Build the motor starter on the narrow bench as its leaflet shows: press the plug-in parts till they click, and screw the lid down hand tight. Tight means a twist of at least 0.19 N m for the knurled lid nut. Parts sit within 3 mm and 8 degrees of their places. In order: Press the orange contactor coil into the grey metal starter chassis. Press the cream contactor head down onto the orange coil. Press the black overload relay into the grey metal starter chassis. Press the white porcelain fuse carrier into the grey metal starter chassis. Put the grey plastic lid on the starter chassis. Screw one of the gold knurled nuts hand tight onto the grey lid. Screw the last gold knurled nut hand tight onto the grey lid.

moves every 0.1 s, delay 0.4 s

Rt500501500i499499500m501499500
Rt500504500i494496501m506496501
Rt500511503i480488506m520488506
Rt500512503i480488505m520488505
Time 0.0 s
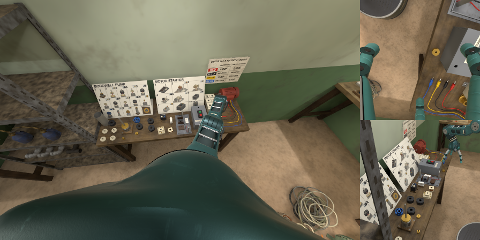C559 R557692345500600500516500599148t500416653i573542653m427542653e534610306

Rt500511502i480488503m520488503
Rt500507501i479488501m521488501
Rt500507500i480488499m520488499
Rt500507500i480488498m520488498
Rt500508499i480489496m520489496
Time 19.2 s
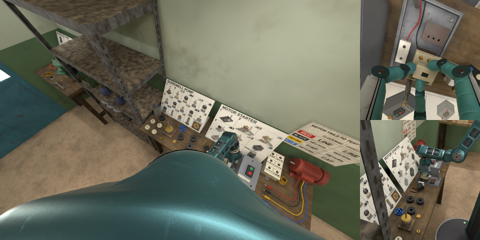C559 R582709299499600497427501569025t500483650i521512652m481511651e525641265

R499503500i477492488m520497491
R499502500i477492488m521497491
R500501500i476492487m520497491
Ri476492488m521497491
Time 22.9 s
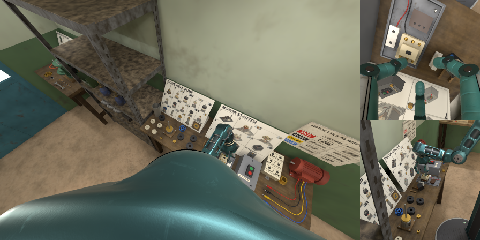C559 R572700309501600497423502563052t500466652i530518653m470517652e521641267

R492514509
R498509502
hold
hold
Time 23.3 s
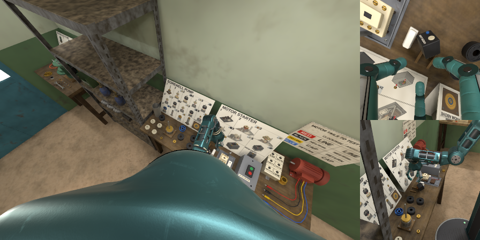C559 R557702326500600499416500555053t500465652i530517653m470517652e518639275

hold
R500495500
R500487500
R501476500
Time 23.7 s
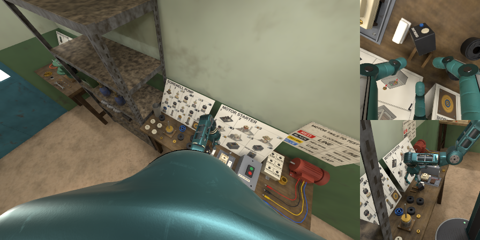C559 R555706329500600500416500554053t500465652i530517653m470517652e518638277

R501467500
R500462500
R500463500
R500472500
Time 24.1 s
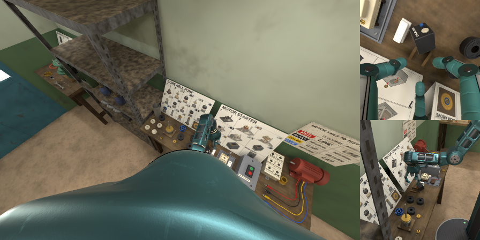C559 R555703328500600500416500554053t500465652i530517653m470517652e518638276

R500483501
R500492500
hold
hold
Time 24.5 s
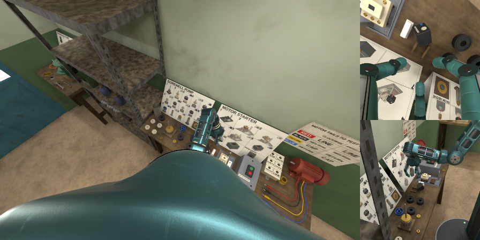C559 R555688328500600500416500554053t500465652i530517653m470517652e518638277

hold
R500501497503498500500
R499501493507495500500
R497502486513492499500
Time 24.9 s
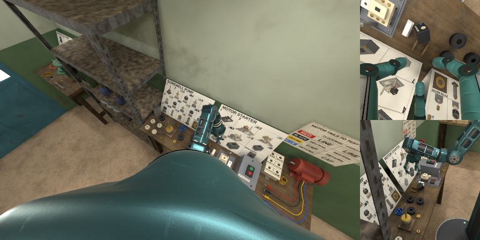C559 R555683328500600500416500554053t500465652i530517653m470517652e518638277

R497503481519490498500
R496506477521488498500
R496509477522488497500
R496516478522489496500
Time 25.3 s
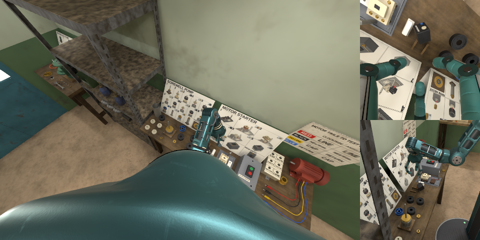C559 R555684327499600507413496550053t500465652i530517653m470517652e517640273

R496524479522489495500
R496534482519491494500
R496541485514494495500
R497535491508497497500
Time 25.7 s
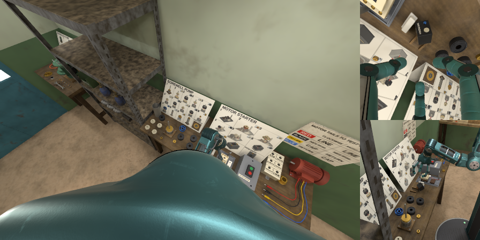C559 R554687318499593538406486531053t500464652i530517653m470517652e508646249

R499525496504499499500
R501513500
hold
R500501500
